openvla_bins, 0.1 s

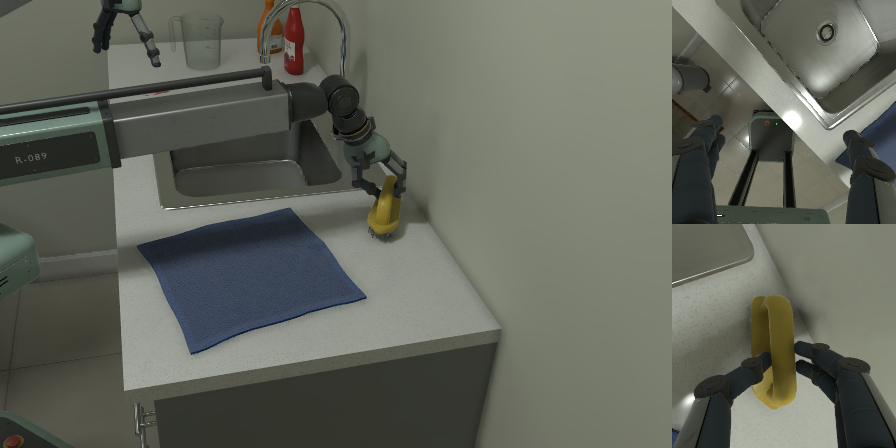R 102 -69 1434, 40 65 64, 91 -20 -36, 22, tips 0 -20 146, 12 19 147, -12 19 147. L -433 -356 1491, -5 83 55, 87 30 -39, 126, tips 0 75 145, 12 -74 147, -12 -74 147. Camera 1717, 5 -83 -55

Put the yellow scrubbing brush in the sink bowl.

128 128 128 128 128 128 11 128 130 127 128 127 128 128 127 128 128 128 128 128 128 128 255 128 128 128 128 128 128 128 128 128
